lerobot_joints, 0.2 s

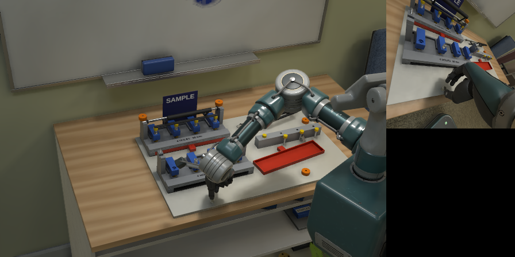R joints 98 5 -111 100 77 -101 151, 474 46 58, 0 0 -100, 56 -83 0, 17, tips 15 31 125, 24 63 126, 6 63 126, -10 41 66, -21 39 59. Torso joints 576. Camera -320 953 1197, 56 -57 -60, -69 -72 4
{"j1.pos": 98.5, "j2.pos": 4.6, "j3.pos": -111.3, "j4.pos": 100.4, "j5.pos": 76.7, "j6.pos": -100.9, "j7.pos": 151.1, "grip.pos": 17, "thumb_x.pos": 15.1, "thumb_y.pos": 31.1, "thumb_z.pos": 124.6, "index_x.pos": 24.4, "index_y.pos": 62.9, "index_z.pos": 126.0, "middle_x.pos": 6.5, "middle_y.pos": 62.6, "middle_z.pos": 125.7, "ring_x.pos": -10.2, "ring_y.pos": 40.6, "ring_z.pos": 65.9, "little_x.pos": -21.2, "little_y.pos": 39.1, "little_z.pos": 59.5, "t1.pos": 576.3}

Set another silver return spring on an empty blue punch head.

{"j1.pos": 98.6, "j2.pos": 4.5, "j3.pos": -111.5, "j4.pos": 100.5, "j5.pos": 77.0, "j6.pos": -100.5, "j7.pos": 151.1, "grip.pos": 18, "thumb_x.pos": 15.1, "thumb_y.pos": 30.9, "thumb_z.pos": 124.6, "index_x.pos": 24.4, "index_y.pos": 63.0, "index_z.pos": 126.0, "middle_x.pos": 6.5, "middle_y.pos": 63.4, "middle_z.pos": 125.8, "ring_x.pos": -10.2, "ring_y.pos": 40.6, "ring_z.pos": 66.1, "little_x.pos": -21.6, "little_y.pos": 39.1, "little_z.pos": 59.6, "t1.pos": 573.0}
